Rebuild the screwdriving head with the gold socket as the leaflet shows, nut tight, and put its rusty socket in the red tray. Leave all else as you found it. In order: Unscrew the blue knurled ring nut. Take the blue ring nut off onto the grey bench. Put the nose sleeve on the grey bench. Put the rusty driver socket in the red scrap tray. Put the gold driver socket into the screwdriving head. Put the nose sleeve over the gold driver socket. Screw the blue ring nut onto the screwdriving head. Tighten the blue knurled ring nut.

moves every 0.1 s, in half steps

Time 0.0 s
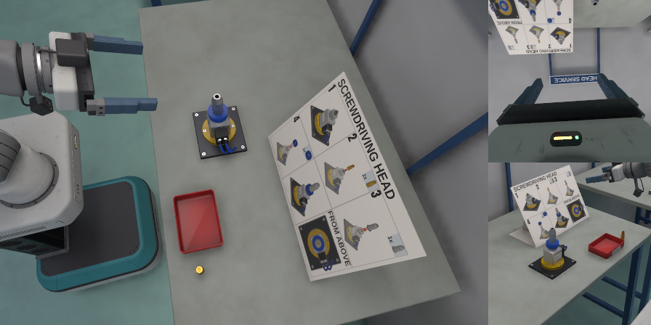C566 R468597331589536528469503595110e323565327

R500500500500500500465
R509512509497500507500
R522530524492500516500
R531544536487498527500
R536550543483496535500
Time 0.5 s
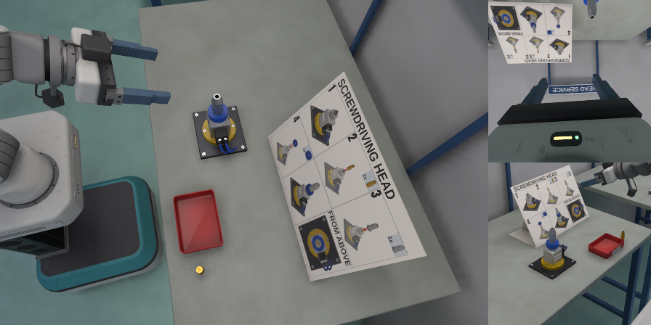C566 R472604337583550526468505594085e329563323

R536550543481496539500
R541556549479496545500
R548566559474494559500
R554578567469492570500
R554584567468490575500
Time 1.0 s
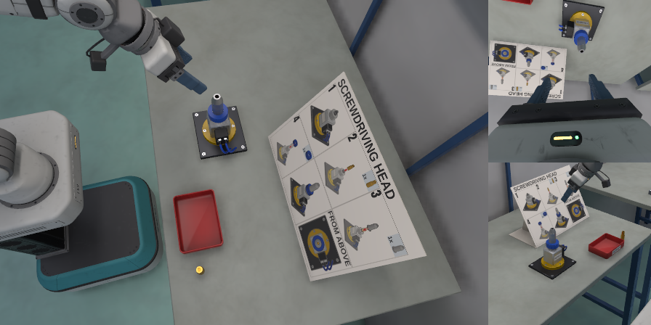C566 R484621352545588514458507591075e362557322

R546586563473490572500
R537588555477490564500
R527586540482492550500
R512574521489494533500
R502550506496498515500
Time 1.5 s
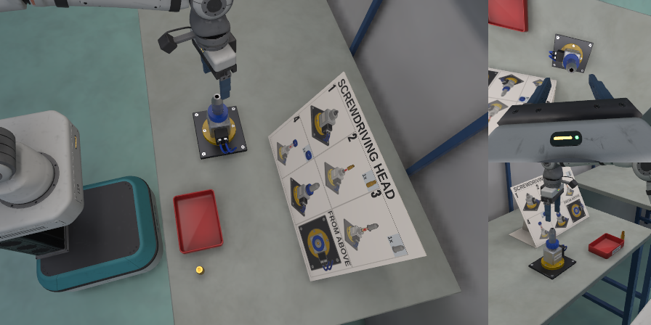C566 R492643363501600500450500587075e402567335

R497522500499500506500
hold
hold
hold
hold
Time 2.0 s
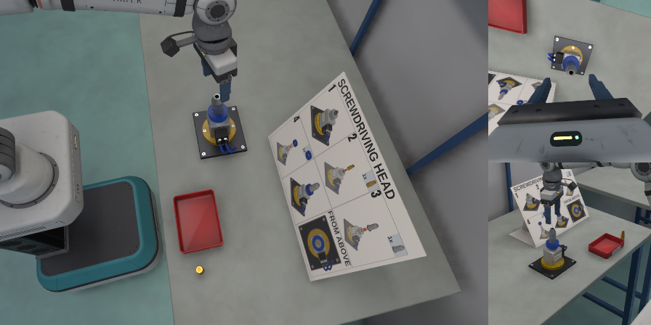C566 R492644363500600500450500587075e404568335

R500524503
R502550506
R500574507
R501582504
R498586501
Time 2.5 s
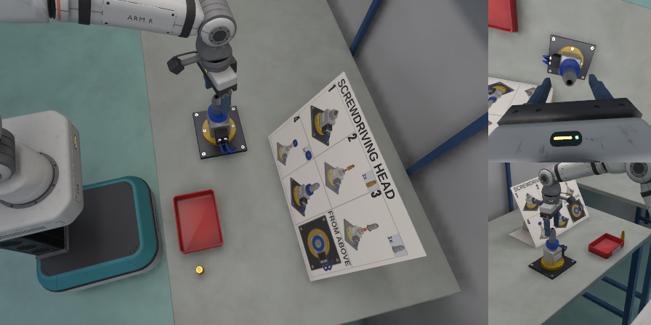C566 R492660364500600500450500587075e407570337

R500584500
R498572501
R500556500
R500532500
hold
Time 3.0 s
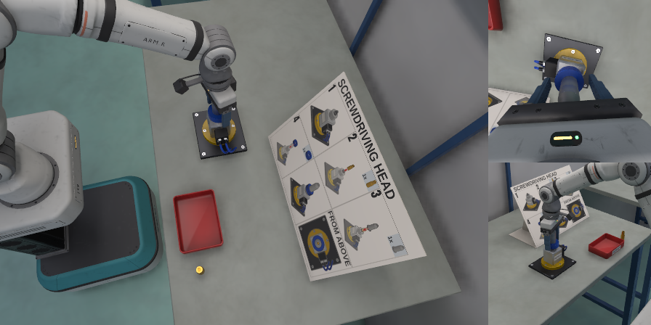C566 R492675364500600500450500587075e413573338

hold
R498498501500498500465
hold
R500498500
hold
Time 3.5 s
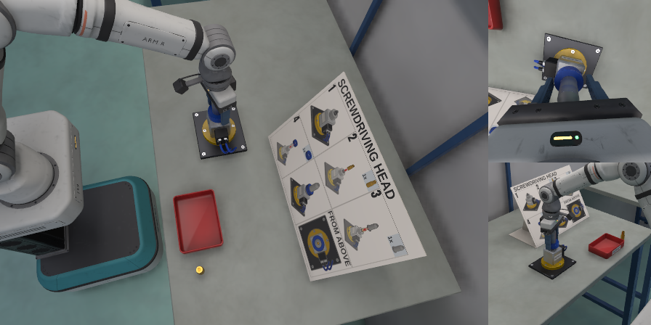C566 R492675364500600500450500586060e413573338

hold
hold
hold
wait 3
R498500501500452500500
R498500501500402500500
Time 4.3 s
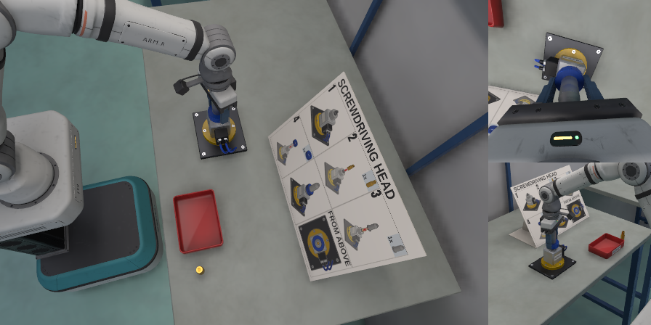C566 R492675364500600500440500580053e413573338

R498500501501376502500
R500500500501376502500
R500500500501376502500
R500500500502376503500
R500500500501374504500
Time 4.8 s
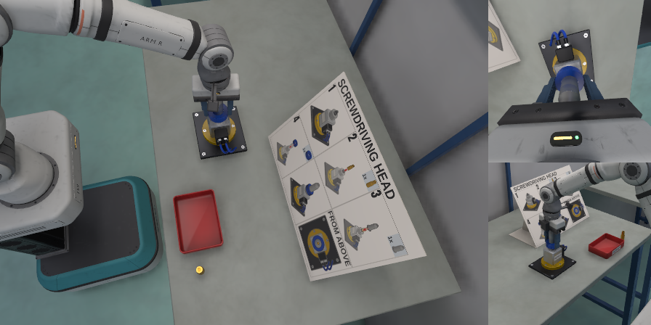C566 R492675364501600500402501481053e412573338

R502500499500374503500
R503500500500376503500
R503500500500376503500
R503498500500376503500
R503498500498376501500
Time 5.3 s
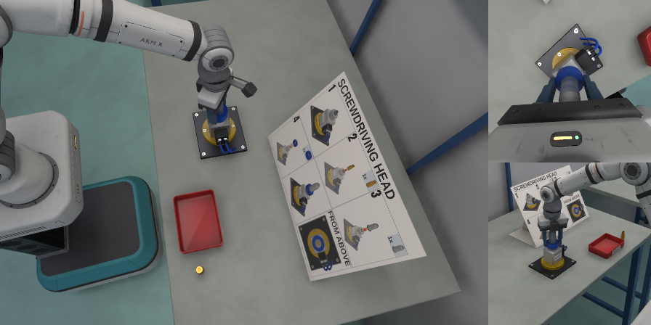C566 R491674364500600501475501403053e412573338

R504498502498376501500
R504500502500376500500
R504500502500376500500
R504500505502374499500
R504500505501374502500
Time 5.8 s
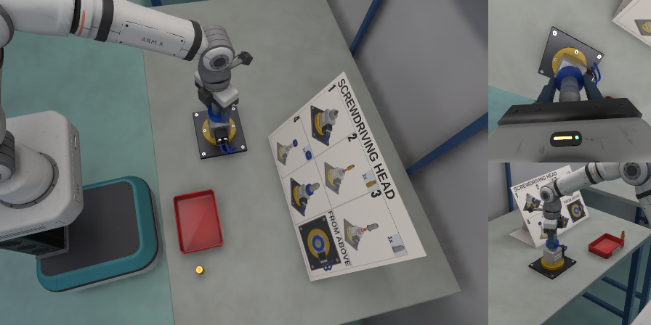C566 R491674363500600500576500435053e412573338

R504500505501376502500
R502500506501376502500
R502500506504376502500
R501500504502374503500
R501500504502374503500
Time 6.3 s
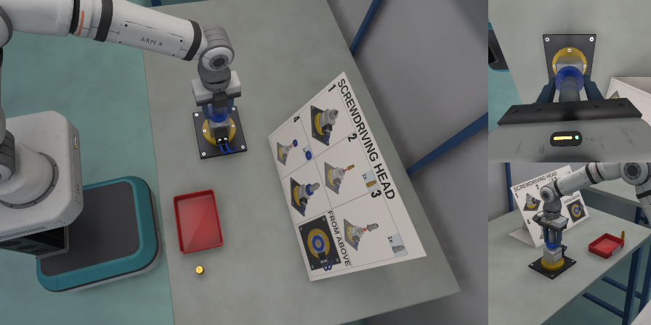C566 R492674363501600500591499541053e412573338

R501500504501376504500
R499500506500376503500
R498500504500376503500
R498498504500384503510
R500500503500426503500
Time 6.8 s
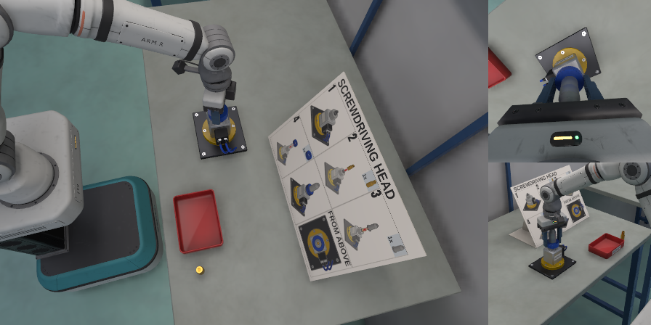C566 R492674364500600500505500600053e412573338

R500500503498470501500
hold
R500498500500508500500
R499498498500552500500
R499500498500596500500
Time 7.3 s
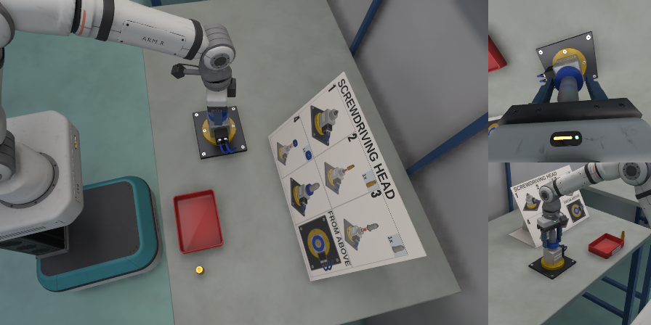C566 R492674364500600500497500600063e412573338

R500500500499620498500
R500500500499624498500
R498500501499624498500
R499500498499624498500
R500498500499624498500
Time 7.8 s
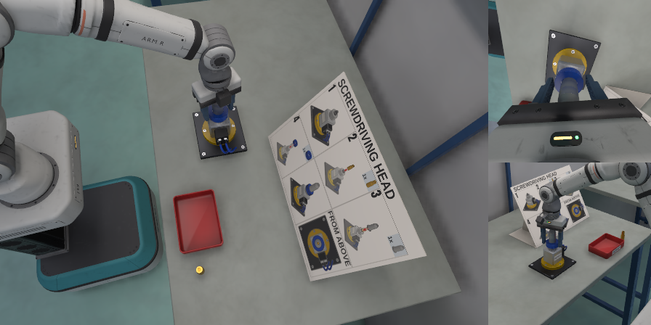C566 R492674364500600500592500540063e412573338

R500498500499624498500
R500500500500624500500
R500500500502626499500
R500500500499626498500
R499500498499624498500
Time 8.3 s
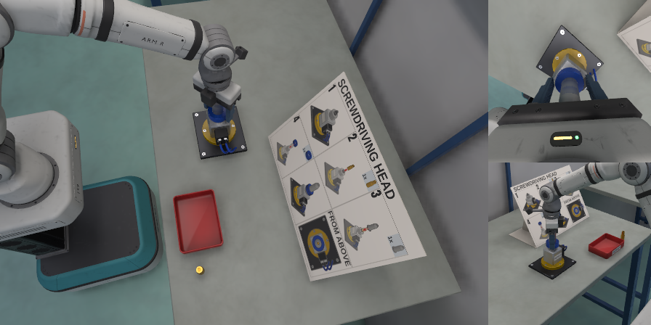C566 R492674364500600500576500434063e412573338

R500500500499624498500
R500498500500624500500
R500498500500624500500
R499500498499624498500
R499500498499624498500
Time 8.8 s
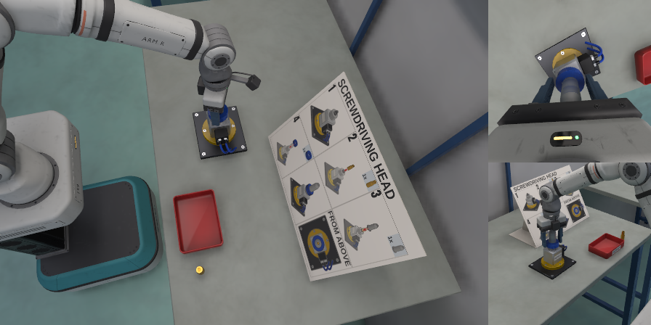C566 R492674364500600500474500403063e412573338

R500500500499624498500
R500500500499626498500
R500500500500626497500
R500498500500624497500
R500498500499624498500
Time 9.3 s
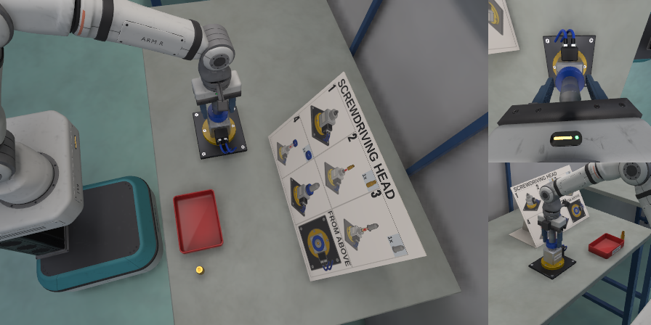C566 R492674364500600500404500471063e412573338

R500500500500624500500
R500500500499624498500
R499500498499624498500
R498500501499616498477
R500500500500574500500
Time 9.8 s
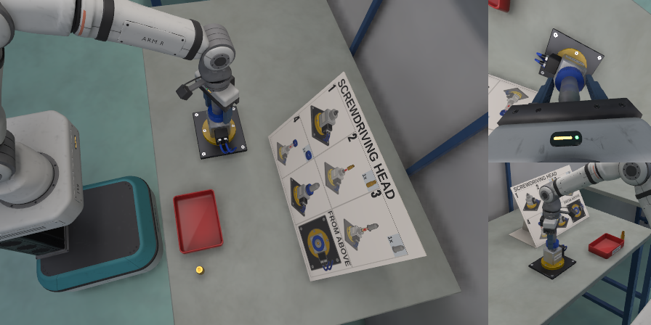C566 R492674364500600500439500579063e412573338

R500498500500530500500
hold
hold
hold
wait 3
R500500500500450500500
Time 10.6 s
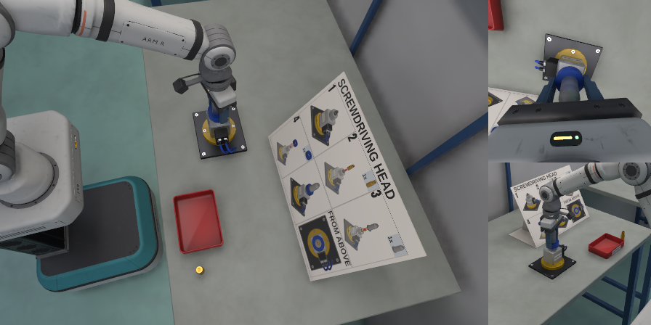C566 R492674364499600500450500587053e412573338

R500498500500400500500
R500498500501376502500
R500498500501376502500
R500498500501376502500
R500498500501376502500
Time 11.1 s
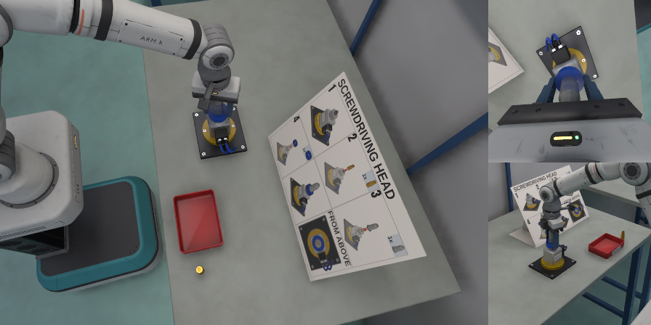C566 R492674364501600500400501504053e412573338

R500498500502376503500
R502498499501374504500
R502498499500374503500
R502498499498376501500
R503498500498376501500
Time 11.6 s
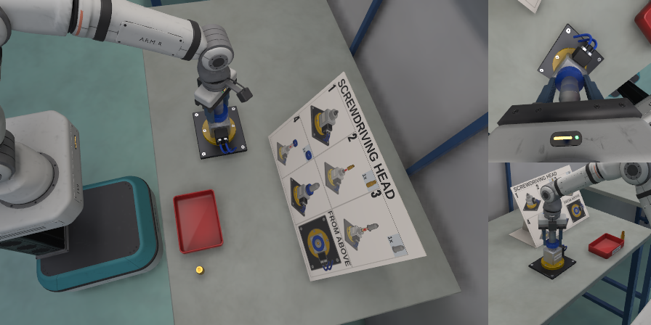C566 R491674364501600501454501411053e412573338

R503498500498376501500
R503498500498376501500
R503498500498376501500
R503498500498374501500
R501498502500374500500
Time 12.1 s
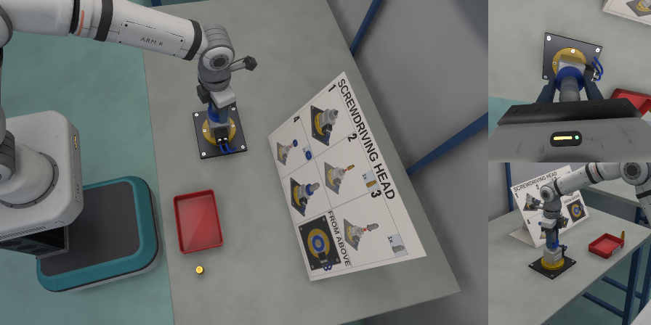C566 R491674364500600500550500414053e412573338

R501498502500376500500
R501498502501376502500
R501498502501376502500
R501498502501376502500
R501498502501374502500
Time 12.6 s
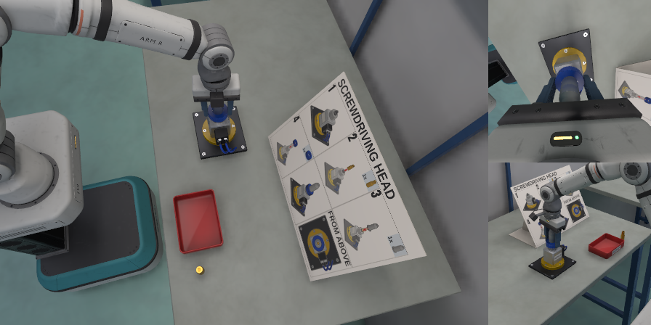C566 R492674363501600500598499519053e412573338

R500498503500374503500
R500498503500376503500
R500498503500376503500
R500498503500376503500
R498498501500384503510
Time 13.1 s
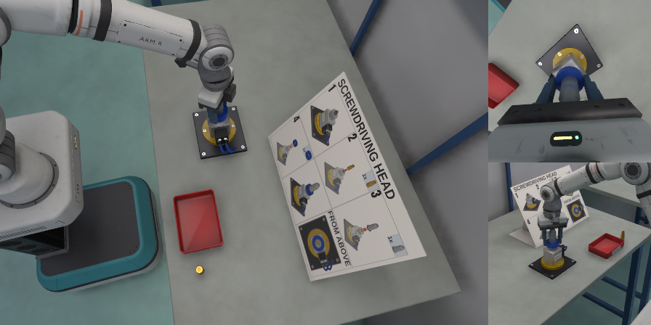C566 R492674364501600501525499597053e412573338

R498500501500424503500
hold
R500500500
R500498500498508501500
R500500500499550498500
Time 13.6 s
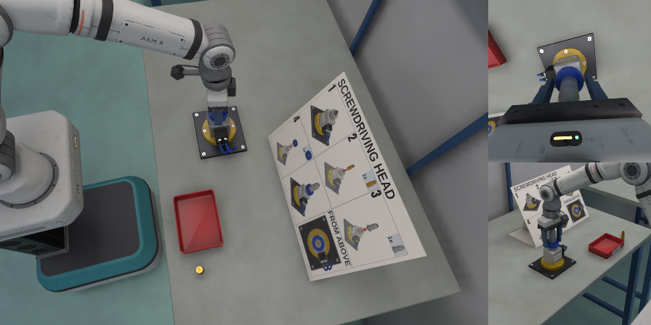C566 R492673364500600500494500600063e412573338

R500500500499596498500
R499500498499620498500
R500500500500624500500
R500500500500624500500
R500498500499624498500
